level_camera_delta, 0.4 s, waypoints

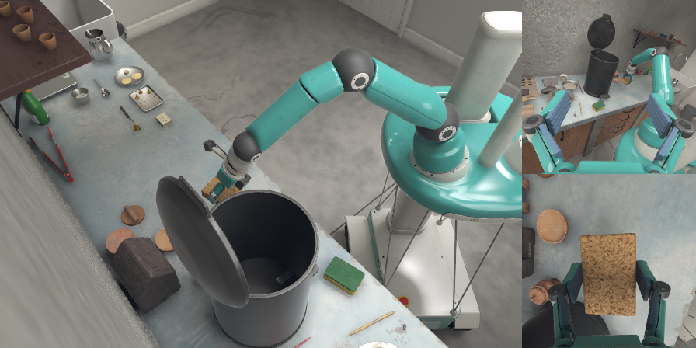R -119 951 677, -35 93 11, 59 13 79, 67. L 749 548 478, -99 7 -10, -11 -24 96, 96. Camera 1094, -1 79 61, 100 1 0

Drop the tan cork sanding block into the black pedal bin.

R525348507494478500491 L500500500
